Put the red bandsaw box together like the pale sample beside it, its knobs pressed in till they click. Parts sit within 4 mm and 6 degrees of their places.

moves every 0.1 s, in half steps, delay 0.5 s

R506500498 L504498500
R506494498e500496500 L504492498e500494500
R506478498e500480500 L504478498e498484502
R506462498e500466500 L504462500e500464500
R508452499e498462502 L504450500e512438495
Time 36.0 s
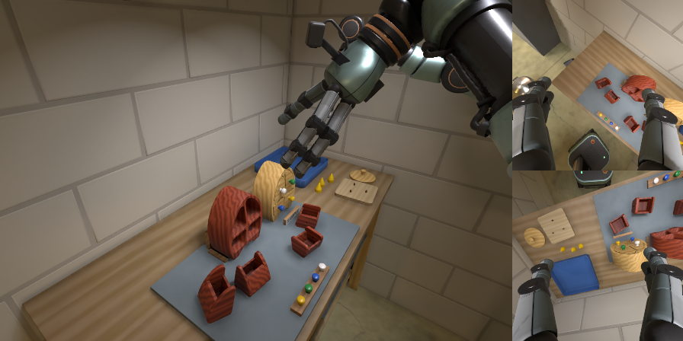C528 R570557474500600500425500434126t500425646i512574647m488574647e640523444 L513534346438578507500492600126t500575645i512426647m488426647e565532278

R508448499e500460502 L506446500e519428493
R508450499e500456500 L506448500e510438497
R506460498e500456500 L504458500e485474507
R504476498e500468498 L502474500e475504512
Le485508507
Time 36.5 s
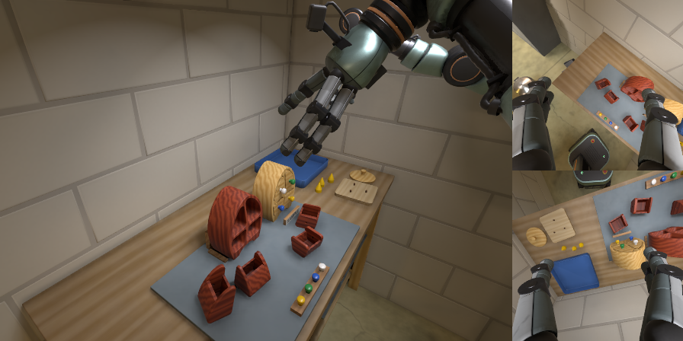C528 R570551474500600500425500434126t500425646i512574647m488574647e640518444 L513528346438578507500492600126t500575645i512426647m488426647e566527278

hold
hold
hold
hold
hold
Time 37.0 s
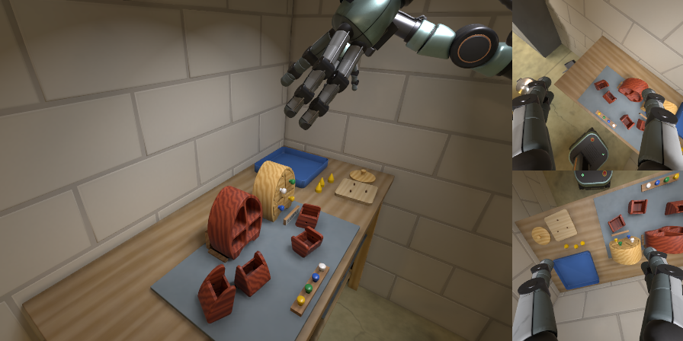C528 R570541474500600500425500434126t500425646i512574647m488574647e640507444 L513518347438578507500491600126t500575645i512426647m488426647e565517279

L502500504502502498500
L501506512504504496500
L500510522509508493500e492510505
L501512532515512489500e489512507
L503514542519516485500e487516509
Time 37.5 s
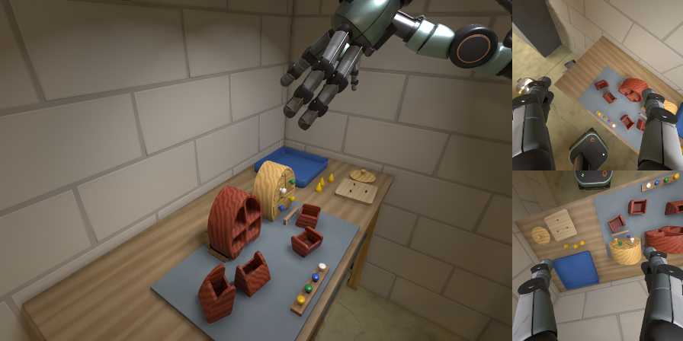C528 R571541474500600500425500434126t500425646i512574647m488574647e640507444 L513518346438578507500492600126t500575645i512426647m488426647e565516278

L502518552523518484500e483520513
L503518560528520480500e481524515
L505516571534522477500e479528516
L506512577540522473500e479532518
L506506579544520471500e476536522
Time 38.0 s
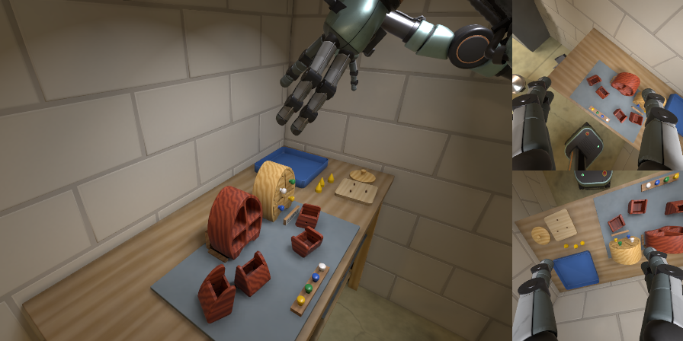C528 R570541475500600500425500434126t500425646i512574647m488574647e640507444 L513521353444581518506483598126t500575645i512426647m488426647e564518279

L506498583551520468500e476542524
L504488583555518464500e476548526
L496480580561514461500e476552528
L484470575565508459500e480554531
L469464564570502455500e481558533
